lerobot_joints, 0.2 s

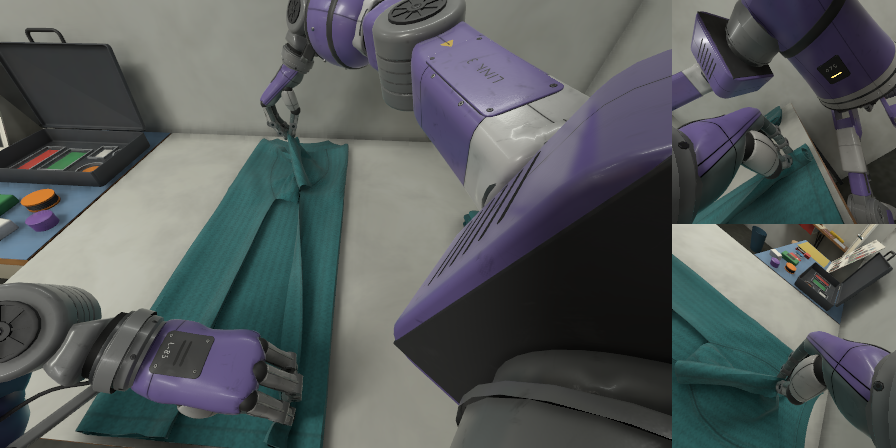R joints -42 136 63 31 131 -75 -57, 635 -442 93, -17 -12 -98, 76 62 -21, 0, tips 16 43 122, 19 57 125, 5 54 124, -13 51 122. L joints 93 25 -72 113 121 -74 -65, 262 -67 41, -36 -26 -90, 73 52 -44, 0, tips 18 -46 121, 23 -60 126, 4 -56 125, -13 -52 122. Torso joints 291. Base. Head -50 45. Camera 173 -62 375, 46 -54 -71, -77 -64 0
{"right_j1.pos": -42.0, "right_j2.pos": 135.7, "right_j3.pos": 63.3, "right_j4.pos": 31.3, "right_j5.pos": 131.1, "right_j6.pos": -75.4, "right_j7.pos": -57.3, "right_grip.pos": 0, "right_thumb_x.pos": 15.6, "right_thumb_y.pos": 42.8, "right_thumb_z.pos": 122.1, "right_index_x.pos": 19.4, "right_index_y.pos": 56.7, "right_index_z.pos": 125.2, "right_middle_x.pos": 4.6, "right_middle_y.pos": 54.0, "right_middle_z.pos": 123.6, "right_ring_x.pos": -12.6, "right_ring_y.pos": 51.1, "right_ring_z.pos": 121.8, "left_j1.pos": 93.3, "left_j2.pos": 24.9, "left_j3.pos": -71.5, "left_j4.pos": 113.4, "left_j5.pos": 121.2, "left_j6.pos": -74.4, "left_j7.pos": -64.8, "left_grip.pos": 0, "left_thumb_x.pos": 17.8, "left_thumb_y.pos": -45.7, "left_thumb_z.pos": 121.5, "left_index_x.pos": 22.6, "left_index_y.pos": -59.7, "left_index_z.pos": 125.6, "left_middle_x.pos": 3.8, "left_middle_y.pos": -56.4, "left_middle_z.pos": 125.0, "left_ring_x.pos": -12.8, "left_ring_y.pos": -52.1, "left_ring_z.pos": 122.0, "t1.pos": 291.4, "forward.pos": 0.0, "left.pos": 0.0, "turn_left.pos": 0.0, "pan.pos": -49.9, "tilt.pos": 45.0}

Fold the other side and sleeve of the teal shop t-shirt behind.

{"right_j1.pos": -44.0, "right_j2.pos": 138.1, "right_j3.pos": 63.9, "right_j4.pos": 26.7, "right_j5.pos": 132.1, "right_j6.pos": -77.0, "right_j7.pos": -59.5, "right_grip.pos": 0, "right_thumb_x.pos": 18.6, "right_thumb_y.pos": 65.9, "right_thumb_z.pos": 110.8, "right_index_x.pos": 19.6, "right_index_y.pos": 39.1, "right_index_z.pos": 117.7, "right_middle_x.pos": 4.9, "right_middle_y.pos": 48.3, "right_middle_z.pos": 120.8, "right_ring_x.pos": -12.6, "right_ring_y.pos": 51.9, "right_ring_z.pos": 121.8, "left_j1.pos": 92.7, "left_j2.pos": 25.2, "left_j3.pos": -71.3, "left_j4.pos": 112.8, "left_j5.pos": 121.8, "left_j6.pos": -74.7, "left_j7.pos": -65.8, "left_grip.pos": 0, "left_thumb_x.pos": 18.9, "left_thumb_y.pos": -65.9, "left_thumb_z.pos": 111.0, "left_index_x.pos": 20.2, "left_index_y.pos": -40.8, "left_index_z.pos": 117.6, "left_middle_x.pos": 4.6, "left_middle_y.pos": -48.1, "left_middle_z.pos": 120.8, "left_ring_x.pos": -12.7, "left_ring_y.pos": -52.4, "left_ring_z.pos": 121.8, "t1.pos": 291.4, "forward.pos": 0.0, "left.pos": 0.1, "turn_left.pos": 0.0, "pan.pos": -49.9, "tilt.pos": 44.9}
